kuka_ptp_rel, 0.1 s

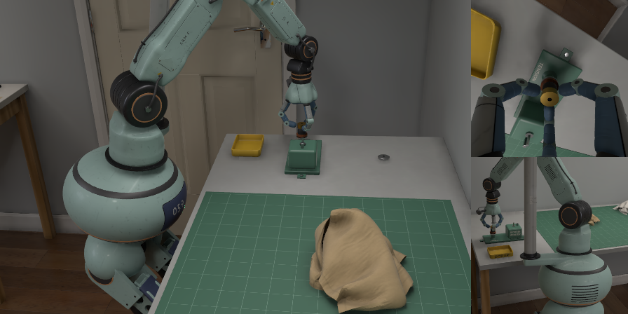R joints -48 28 105 -11 40 50, 304 363 854, 0 1 -100, 99 11 0, 32, tips 0 -24 132, 21 12 132, -21 12 132. Torso joints 215. Base. Camera 669 -1220 1549, -31 84 -44, 95 32 -5

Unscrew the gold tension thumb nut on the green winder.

PTP_REL {A1 0.03, A2 -0.02, A3 0.05, A4 0.14, A5 -0.12, A6 11.79}
GRIP(32.0)
